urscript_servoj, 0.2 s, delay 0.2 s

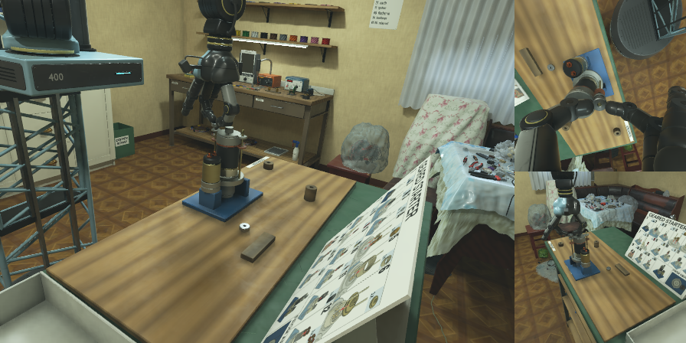R joints 33 35 57 133 -52 39 -88, 508 122 223, 1 0 -100, -88 48 -1, 17, tips 0 -22 158, 30 117 164, 0 18 160, -30 117 164. Torso joints 628. Base. Camera 913 -564 426, -35 86 -38, 91 41 10
servoj([0.5769, 0.6139, 1.0027, 2.3138, -0.9012, 0.6747, -1.5384])
rq_move(226)
set_thumb([0.000, -0.022, 0.158])
set_index([0.030, 0.117, 0.164])
set_middle([0.000, 0.018, 0.160])
set_ring([-0.030, 0.117, 0.164])
set_torso([0.628])
set_base([0.000, 0.000, 0.0000])

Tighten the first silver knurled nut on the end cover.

servoj([0.4353, 0.5191, 0.8180, 2.3117, -0.7326, 0.5761, -0.8614])
rq_move(251)
set_thumb([0.000, -0.019, 0.157])
set_index([0.030, 0.109, 0.169])
set_middle([0.000, 0.015, 0.158])
set_ring([-0.030, 0.108, 0.169])
set_base([0.000, 0.000, 0.0002])
